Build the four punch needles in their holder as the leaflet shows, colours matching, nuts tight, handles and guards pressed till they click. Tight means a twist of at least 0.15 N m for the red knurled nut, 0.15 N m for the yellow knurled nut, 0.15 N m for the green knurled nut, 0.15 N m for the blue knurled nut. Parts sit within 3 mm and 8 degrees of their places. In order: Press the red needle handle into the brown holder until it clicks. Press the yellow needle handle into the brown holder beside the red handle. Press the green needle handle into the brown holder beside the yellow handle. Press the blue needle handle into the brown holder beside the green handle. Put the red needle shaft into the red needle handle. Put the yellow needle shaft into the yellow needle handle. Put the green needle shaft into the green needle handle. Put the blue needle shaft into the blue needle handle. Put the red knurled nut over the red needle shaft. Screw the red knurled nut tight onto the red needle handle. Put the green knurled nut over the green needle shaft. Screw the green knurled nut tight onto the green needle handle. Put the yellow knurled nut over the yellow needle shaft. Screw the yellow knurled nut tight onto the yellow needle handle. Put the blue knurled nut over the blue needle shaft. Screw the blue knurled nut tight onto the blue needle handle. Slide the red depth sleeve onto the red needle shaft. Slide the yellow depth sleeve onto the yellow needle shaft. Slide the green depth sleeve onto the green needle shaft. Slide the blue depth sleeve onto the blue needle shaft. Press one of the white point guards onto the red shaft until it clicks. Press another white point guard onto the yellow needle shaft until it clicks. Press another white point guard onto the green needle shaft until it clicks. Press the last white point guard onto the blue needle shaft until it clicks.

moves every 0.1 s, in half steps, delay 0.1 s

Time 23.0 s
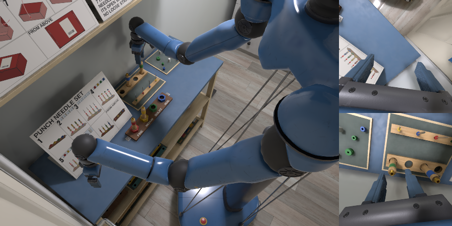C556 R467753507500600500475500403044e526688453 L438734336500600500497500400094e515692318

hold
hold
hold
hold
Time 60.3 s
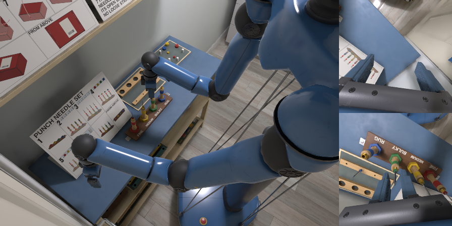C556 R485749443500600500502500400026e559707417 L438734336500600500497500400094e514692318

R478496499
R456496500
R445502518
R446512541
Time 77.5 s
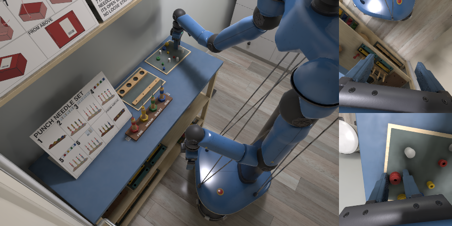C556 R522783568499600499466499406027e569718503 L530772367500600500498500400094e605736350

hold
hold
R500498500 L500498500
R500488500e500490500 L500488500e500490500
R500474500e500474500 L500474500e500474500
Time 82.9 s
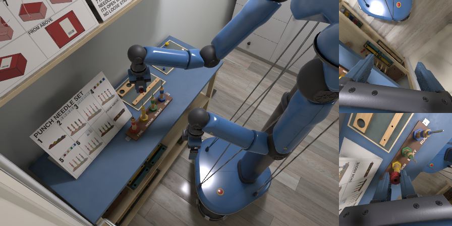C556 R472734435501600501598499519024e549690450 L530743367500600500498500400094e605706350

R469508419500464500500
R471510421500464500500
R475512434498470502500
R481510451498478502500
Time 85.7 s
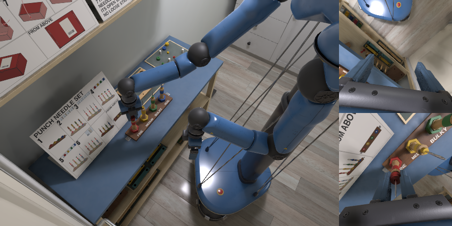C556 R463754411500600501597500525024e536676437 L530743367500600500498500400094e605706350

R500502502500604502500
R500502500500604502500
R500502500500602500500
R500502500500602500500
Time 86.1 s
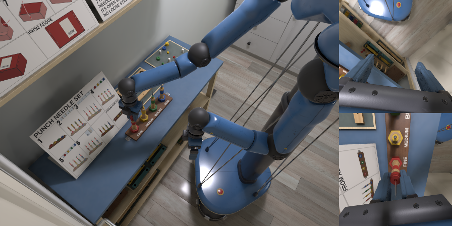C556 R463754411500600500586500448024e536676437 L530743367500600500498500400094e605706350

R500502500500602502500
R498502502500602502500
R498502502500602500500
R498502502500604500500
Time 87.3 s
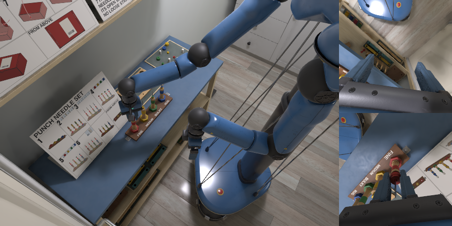C556 R463754410500600500403500477024e536676437 L530743367500600500498500400094e605706350

R499502504502604500500
R499502504502602500500
R499502504500602500500
R500502502500596500500
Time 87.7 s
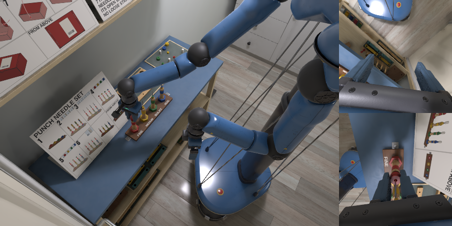C556 R463754410500600500415500553024e535675436 L530743367500600500498500400094e605706350

R500502502502560500500
hold
hold
R500502502500500500500
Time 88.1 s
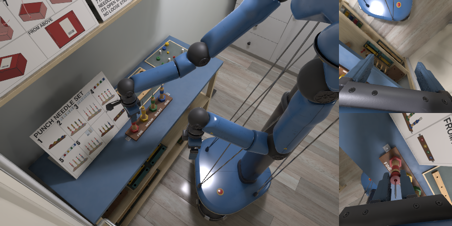C556 R463754410500600500447500585024e535675436 L530743367500600500498500400094e605706350

hold
R500502502500500500510
R500502502500500500507
hold
hold
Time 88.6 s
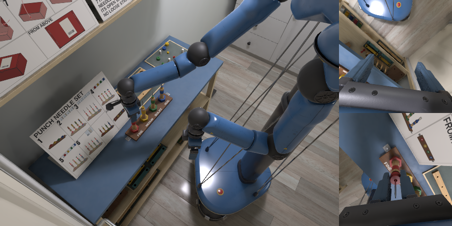C556 R463755410500600500448500585030e535675436 L530743367500600500498500400094e605706350

R500498500500492500500
R502498500500452500500
R502498500500412500500
R500498500500396500500
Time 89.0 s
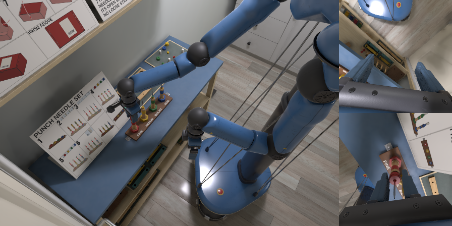C556 R463755411501600500428500569031e535675437 L530743367500600500498500400094e605706350

R500498500500392500500
R500500500500390500500
R500500500500392500500
R500500500500392500500
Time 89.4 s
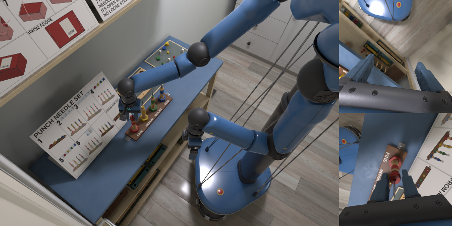C556 R463755411500600500400500493031e535675436 L530743367500600500498500400094e605706350

R502500500500392500500
R502500500500392500500
R502500500500392498500
R500498500500392498500
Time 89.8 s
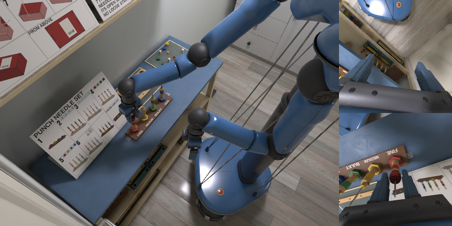C556 R463755411500600500438500421031e536676437 L530743367500600500498500400094e605706350

R500498500500392500500
R500500500500392500500
R502500500500392500500
R500498500500392500500
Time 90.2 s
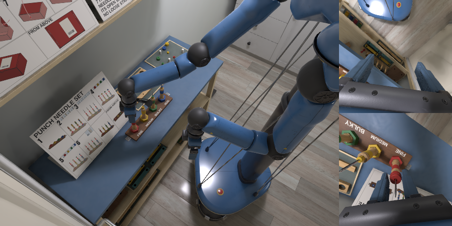C556 R463755411500600500517500402031e536676436 L530743367500600500498500400094e605706350

R500500502500392498500
R500498500500392498500
R502500500500392500500
R500500500500392500500
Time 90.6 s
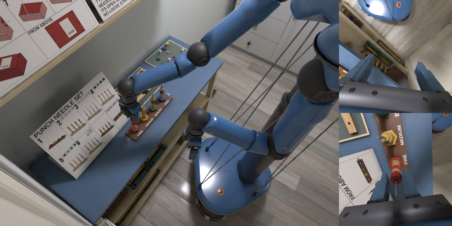C556 R463754411500600500585500447031e535675436 L530743367500600500498500400094e605706350

R500500500500392500500
R500498500500392500500
R502500500500392500500
R500500500500392500500
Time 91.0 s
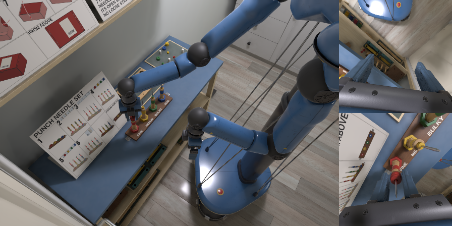C556 R463754411500600500596500527031e535675437 L530743367500600500498500400094e605706350

R500500500500392500500
R500500500500392500500
R502500500500392500500
R502500500500392500500
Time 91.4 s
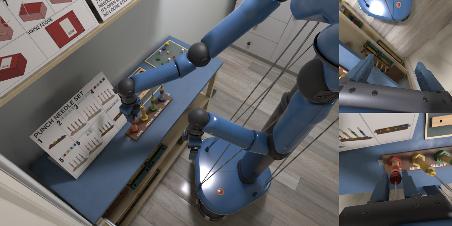C556 R463755411500600500544500590031e536676437 L530743367500600500498500400094e605706350

R500498500500400500500
R500498500500438500500
R500500500500478500500
R500500500
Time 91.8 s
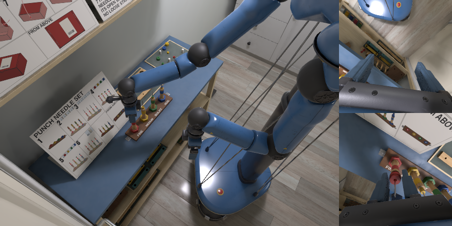C556 R463755411500600500487500599031e536676437 L530743367500600500498500400094e605706350

R500498500500502500481
hold
R500500500500500500500
hold
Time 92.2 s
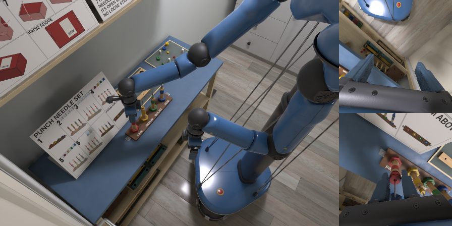C556 R463755410500600500487500599024e536676437 L530743367500600500498500400094e605706350

R500500502
hold
R500500502500508500500
R500500502500546500500
R500500502500588500500
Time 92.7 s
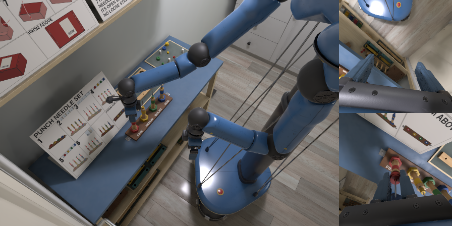C556 R463755410500600500489500599023e536676437 L530743367500600500498500400094e605706350

R500500502500606500500
R500500502500608500500
R500500502500608500500
R500500502500608500500
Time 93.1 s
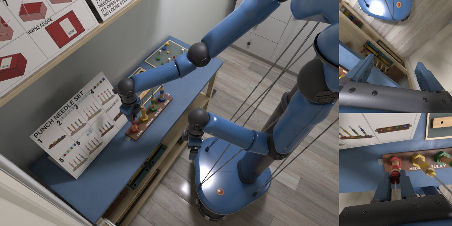C556 R463755411500600500559500580023e536676437 L530743367500600500498500400094e605706350

R500500500500608500500
R500500500502608500500
R500500500502608500500
R500500500500608500500
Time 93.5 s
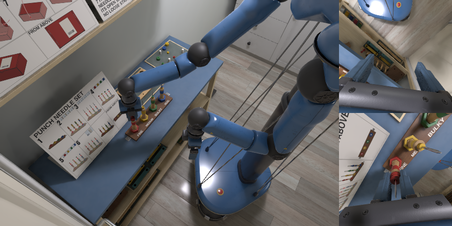C556 R463755411500600500600500510022e535675437 L530743367500600500498500400094e605706350

R500500500500608500500
R498500500500608500500
R498500500500608502500
R498500502500608502500
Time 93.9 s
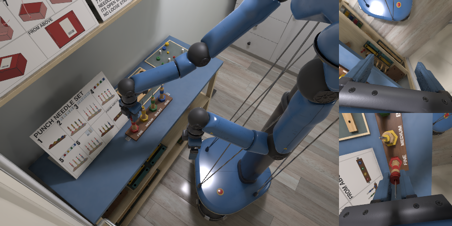C556 R463755411501600500574500433022e535675437 L530743367500600500498500400094e605706350

R498500502500608500500
R498500502502608500500
R498500502502608500500
R498500502500610500500
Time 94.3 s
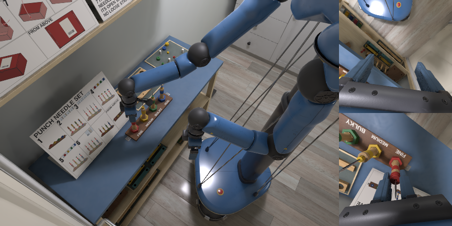C556 R463755410500600500500500400022e536676437 L530743367500600500498500400094e605706350

R498500502500608500500
R498500502502608500500
R497500504502608500500
R497500504502608500500
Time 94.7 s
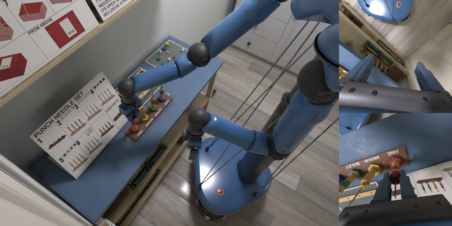C556 R463755410500600500425500434022e535675436 L530743367500600500498500400094e605706350

R497500504502608500500
R499500504502608502500
R499500504502608502500
R499500504500608500500
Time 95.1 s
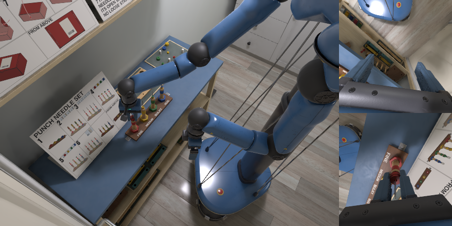C556 R463755410500600500401500511022e536676437 L530743367500600500498500400094e605706350

R499500504500610500500
R499500504502602500500
R499500504502562500500
R502500502502520500500
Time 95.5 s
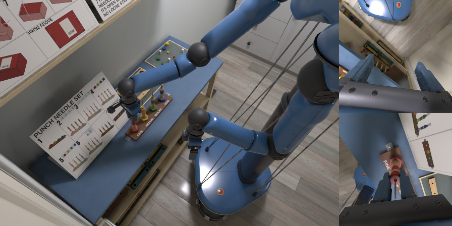C556 R463755410500600500440500580022e535675437 L530743367500600500498500400094e605706350

hold
hold
R501500504502500500510
R501500504502500500508
hold
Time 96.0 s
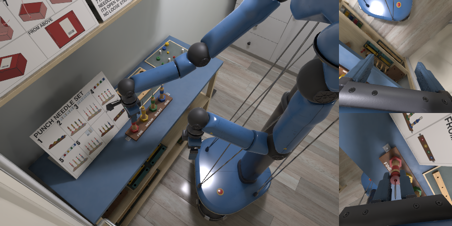C556 R463755410500600500448500585022e535676437 L530743367500600500498500400094e605706350

hold
R500498500500492500500
R500498498500452500500
R500500498500412500500
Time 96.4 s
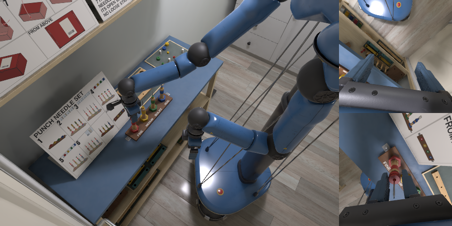C556 R463755411500600500446500584030e536676437 L530743367500600500498500400094e605706350

R500500500500396500500
R500500500500392500500
R500500500500392500500
R500500500500392500500
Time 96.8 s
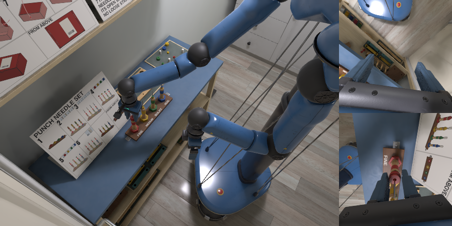C556 R463755411500600500403500524030e536676437 L530743367500600500498500400094e605706350

R500498500500392500500
R502498500500392498500
R502500500500392498500
R500500500500392500500
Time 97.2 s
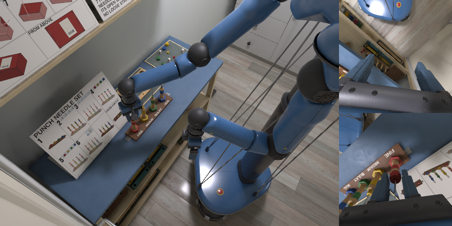C556 R463755411500600500417500444030e535675437 L530743367500600500498500400094e605706350

R500500500500392500500
R500498500500392500500
R500498500500392500500
R502500500500392500500
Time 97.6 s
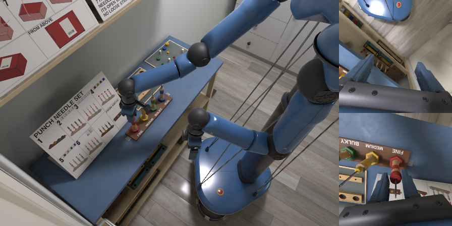C556 R463755411500600500486500401030e536676437 L530743367500600500498500400094e605706350

R502500500500392498500
R500500500500392498500
R498498500500392500500
R500500500500392500500
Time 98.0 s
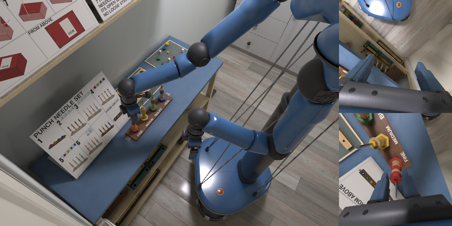C556 R463755411500600500564500423030e535675436 L530743367500600500498500400094e605706350

R502500500500392500500
R500498500500392500500
R500498500500392500500
R500500500500392500500
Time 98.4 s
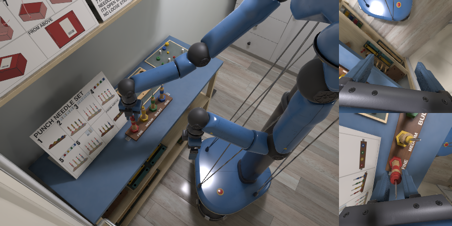C556 R463755411500600500600500496030e535675437 L530743367500600500498500400094e605706350

R502500500500392500500
R500500500500392500500
R500500500500392500500
R500498500500392500500
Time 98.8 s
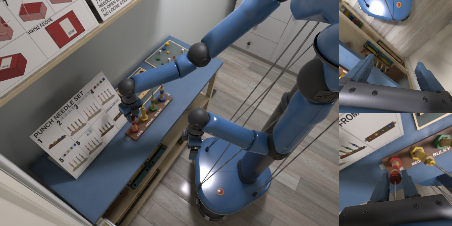C556 R463755411500600500570500572030e536676437 L530743367500600500498500400094e605706350

R500500500500392500500
R500500500500400500500
R500498500500438500500
hold
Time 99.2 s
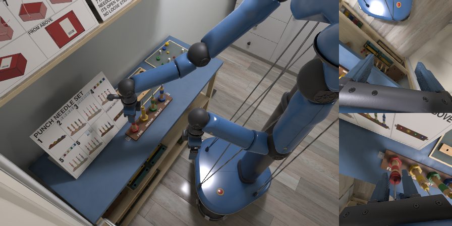C556 R463755411500600500496500600030e536676437 L530743367500600500498500400094e605706350

hold
R502500500500500500482
hold
R500500500
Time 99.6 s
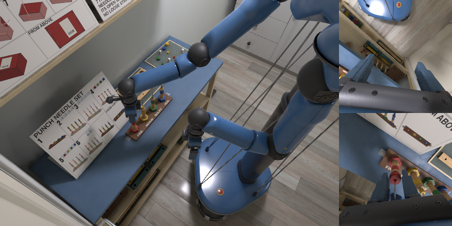C556 R463755411500600500486500599030e536676437 L530743367500600500498500400094e605706350

hold
hold
hold
R500500502500508500500
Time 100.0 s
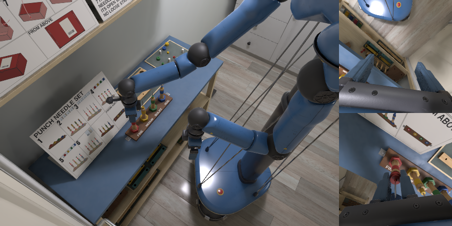C556 R463755410500600500486500599024e536676437 L530743367500600500498500400094e605706350

R500500502500548500500
R500500502500588500500
R500500502500604500500
R500500502500608500500
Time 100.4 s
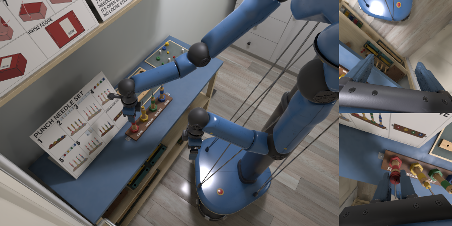C556 R463755411500600500522500598024e536676437 L530743367500600500498500400094e605706350

R500500502500608500500
R500500502500608500500
R500500502500608500500
R500500502500608500500
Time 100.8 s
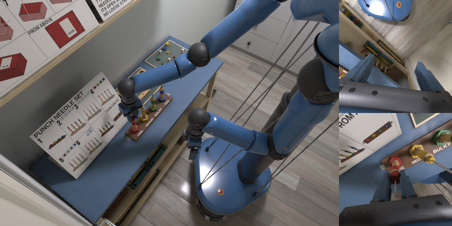C556 R463755411500600500587500549024e535675437 L530743367500600500498500400094e605706350

R500500502502608500500
R500500502502608500500
R500500502500608502500
R500500502500608502500
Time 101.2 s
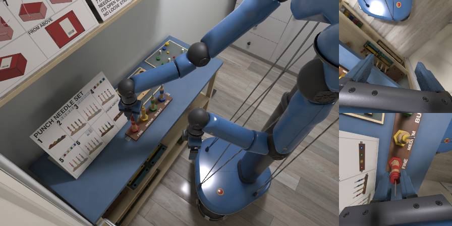C556 R463755411500600500595500469024e535675436 L530743367500600500498500400094e605706350

R500500502500610500500
R500500502502610500500
R500500502502608500500
R500500502500608500500
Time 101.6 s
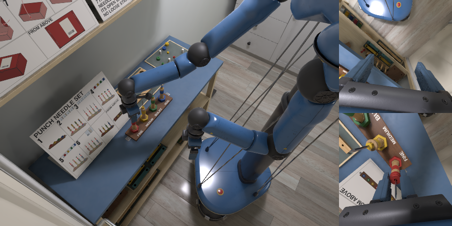C556 R463755410500600500540500408024e535675437 L530743367500600500498500400094e605706350

R500500502500608500500
R500500502502608500500
R500500502502608500500
R500500502502608500500
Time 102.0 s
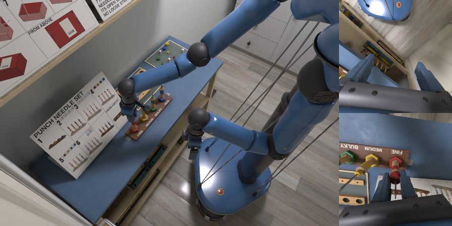C556 R463755410500600500459500409024e535675437 L530743367500600500498500400094e605706350

R500500502502608500500
R500500502502608500500
R500500502502608500500
R500500502502608500500
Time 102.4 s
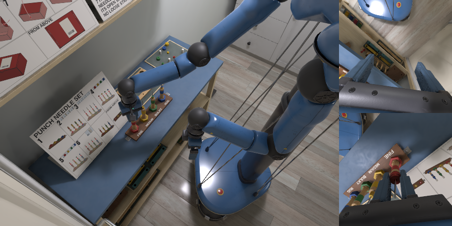C556 R463755410500600500405500470024e535675437 L530743367500600500498500400094e605706350

R500500502500608500500
R500500502500608500500
R500500502502608500500
R500500502502600500500
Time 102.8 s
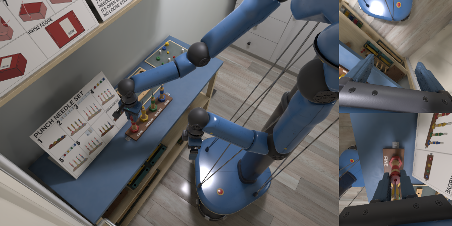C556 R463755410500600500414500550024e535675437 L530743367500600500498500400094e605706350

R500500502500562500500
R500500502500522500500
hold
hold
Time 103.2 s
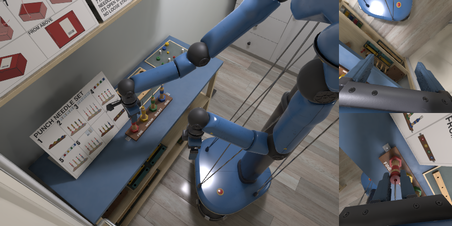C556 R463755410500600500448500585024e535675437 L530743367500600500498500400094e605706350

R500500502502498500510
R500500502502498500507
hold
hold
R500498500500492502500
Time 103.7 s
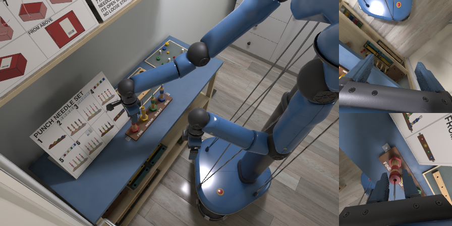C556 R463755411501600501447500585034e535675436 L530743367500600500498500400094e605706350

R500498498500454500500
R502500498500412500500
R500498500500394500500
R500500500500392500500
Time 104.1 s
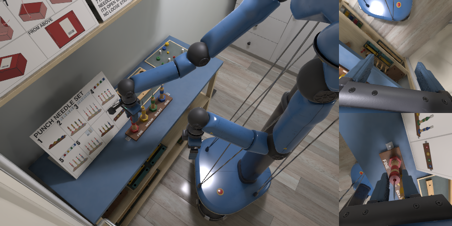C556 R463755411500600500421500561031e535675436 L530743367500600500498500400094e605706350

R500500500500392500500
R502500500500392498500
R500498500500392498500
R500498500500392500500
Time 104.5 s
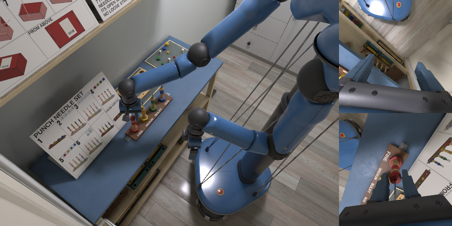C556 R463755411500600501402500482031e535675436 L530743367500600500498500400094e605706350

R500500500500392500500
R500500500500392500500
R500498500500392498500
R502500500500392498500
